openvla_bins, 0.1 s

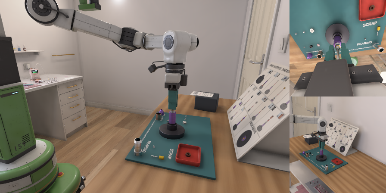R 106 31 625, 1 96 29, -32 28 -91, 20. Base. Camera 340, 0 -96 -29

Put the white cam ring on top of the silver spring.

128 116 125 129 128 128 69 128 128 128
